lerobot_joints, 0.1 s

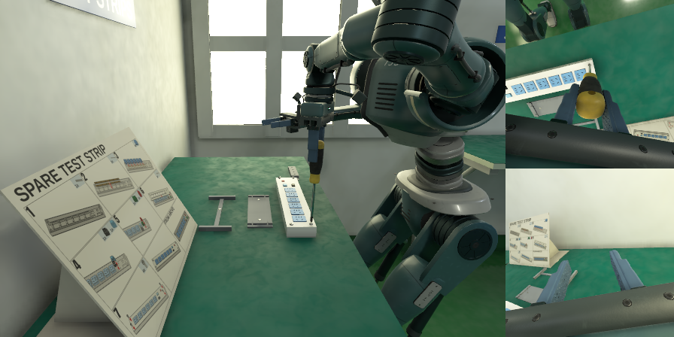R joints -51 55 29 136 -47 3 -77, 397 -295 204, 90 44 -6, 44 -90 -2, 58. L joints 115 47 -104 134 -75 82 -123, 312 152 207, 1 1 -100, 44 90 1, 32. Torso joints 387. Base. Camera 453 887 402, 0 -96 -30, -100 0 0
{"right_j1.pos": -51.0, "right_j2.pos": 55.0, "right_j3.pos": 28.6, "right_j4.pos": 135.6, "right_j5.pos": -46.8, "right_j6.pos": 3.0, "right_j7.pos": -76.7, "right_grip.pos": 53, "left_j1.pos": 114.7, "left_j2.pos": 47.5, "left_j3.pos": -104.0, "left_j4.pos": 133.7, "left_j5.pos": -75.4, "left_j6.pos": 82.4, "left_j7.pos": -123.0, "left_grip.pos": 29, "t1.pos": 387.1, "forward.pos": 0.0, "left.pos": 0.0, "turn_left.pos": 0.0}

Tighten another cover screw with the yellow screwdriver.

{"right_j1.pos": -51.2, "right_j2.pos": 55.2, "right_j3.pos": 28.8, "right_j4.pos": 135.7, "right_j5.pos": -46.7, "right_j6.pos": 2.9, "right_j7.pos": -76.6, "right_grip.pos": 53, "left_j1.pos": 116.6, "left_j2.pos": 46.7, "left_j3.pos": -105.9, "left_j4.pos": 133.2, "left_j5.pos": -74.4, "left_j6.pos": 81.3, "left_j7.pos": -96.6, "left_grip.pos": 0, "t1.pos": 386.4, "forward.pos": 0.0, "left.pos": 0.1, "turn_left.pos": 0.0}
